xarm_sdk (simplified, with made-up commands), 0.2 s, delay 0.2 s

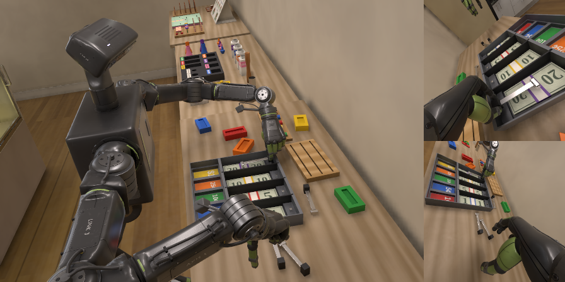R 353 -342 183, 0 0 -100, 63 78 0, 77, tips 15 1 124, 24 92 126, 6 93 125, -10 41 66, -22 39 59. L 497 188 52, -2 -2 -100, -1 100 -2, 4, tips 15 -33 124, 16 -59 125, 7 -45 63, -10 -43 56, -22 -42 51. Base. Camera 249 -911 847, 3 85 -53, 99 -12 -12
right.set_servo_cartesian([353.0, -342.2, 182.8, 180.0, 0.3, 141.2])
right.set_gripper_position(678)
right.move_thumb(15.3, 0.8, 124.1)
right.move_index(23.9, 92.1, 125.6)
right.move_middle(6.3, 92.8, 125.1)
right.move_ring(-9.9, 40.7, 65.6)
right.move_little(-21.7, 39.3, 59.4)
left.set_servo_cartesian([497.2, 188.0, 51.5, -179.1, -0.9, -179.7])
left.set_gripper_position(34)
left.move_thumb(15.3, -33.1, 124.1)
left.move_index(15.6, -59.3, 125.4)
left.move_middle(6.9, -44.6, 63.2)
left.move_ring(-10.1, -43.3, 56.4)
left.move_little(-21.9, -41.7, 50.7)
base.move(0.0, 0.0, 0.0)

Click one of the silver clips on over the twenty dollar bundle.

right.set_servo_cartesian([353.1, -342.5, 182.6, 180.0, 0.3, 141.2])
right.set_gripper_position(677)
right.move_thumb(15.2, 0.9, 124.1)
right.move_middle(6.4, 92.6, 125.1)
right.move_ring(-9.9, 40.7, 65.8)
right.move_little(-21.4, 39.3, 58.7)
left.set_servo_cartesian([497.7, 187.6, 41.1, -179.0, -0.9, -179.6])
left.set_gripper_position(0)
left.move_thumb(20.2, -67.6, 108.0)
left.move_index(22.8, -25.6, 107.6)
left.move_middle(6.8, -44.1, 63.1)
left.move_ring(-10.5, -42.9, 55.7)
left.move_little(-21.4, -41.7, 50.7)
base.move(0.1, -0.1, 0.0)
